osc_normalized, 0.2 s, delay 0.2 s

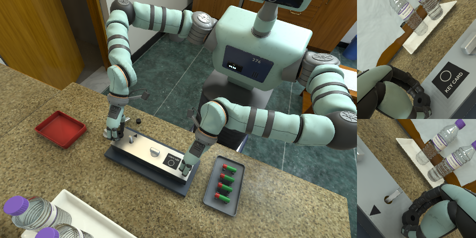R 626 -257 82, -2 -1 -100, 98 21 -2, 22, tips 13 23 104, 20 57 105, 6 57 105. L 598 4 83, 0 -1 -100, -100 -1 0, 22, tips 13 -23 104, 20 -57 105, 5 -57 105. Base. Camera 852 72 646, -56 -27 -79, -52 85 8

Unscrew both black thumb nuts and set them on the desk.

[0.001, 0.002, 0.004, 0.008, 0.000, 0.550, 0.51, 0.005, -0.048, 0.011, 0.003, 0.033, 0.008, 0.001, 0.025, 0.008, -0.004, -0.004, 0.002, -0.004, 0.005, 0.554, 0.52, -0.006, 0.044, 0.011, 0.002, -0.020, 0.007, 0.001, -0.030, 0.009, 0.000, 0.000, 0.000]
